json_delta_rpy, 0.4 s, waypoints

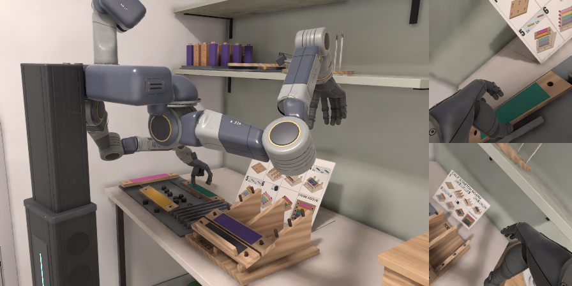R 429 -426 453, 0 0 -100, 100 0 0, 96, tips 15 -12 123, 21 106 124, 4 106 125, -13 107 122, -28 104 102. L 673 248 57, 4 -1 -100, -97 26 -4, 61, tips 15 -8 124, 24 -84 125, 6 -85 125, -10 -40 66, -21 -39 60. Base. Camera -504 -848 604, 74 64 -21, 66 -75 2

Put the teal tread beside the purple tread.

{"right": {"position": {"x": 0.1, "y": 0.0, "z": -0.1}, "rotation": {"roll": 0.1, "pitch": 0.0, "yaw": 0.0}}, "left": {"position": {"x": 1.6, "y": -2.2, "z": -29.5}, "rotation": {"roll": 0.3, "pitch": 0.4, "yaw": 0.6}, "thumb": {"thumb_x": -0.1, "thumb_y": -0.3, "thumb_z": 0.0}, "index": {"index_x": 0.0, "index_y": -0.2, "index_z": 0.0}, "ring": {"ring_x": -0.1, "ring_y": 0.0, "ring_z": -0.5}, "little": {"little_x": 0.2, "little_y": 0.0, "little_z": 0.1}}, "base": {"forward": 0.2, "left": -0.1, "turn_left": 0.0}}
